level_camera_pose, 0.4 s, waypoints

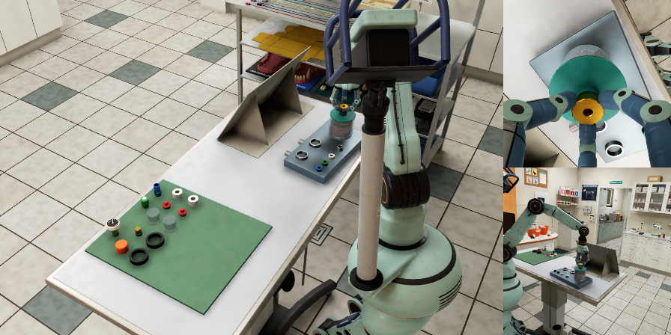R 333 1064 1610, 1 100 -1, -11 -1 -99, 25, tips 0 -19 146, 18 11 147, -18 11 147. Base. Camera 1225, 0 64 76, 100 0 0
R583766653501600499489499401025t500500500i500500500m500500500 B500500500

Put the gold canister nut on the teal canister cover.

R583767653500600499489499401010t500513494i483491491m518490491
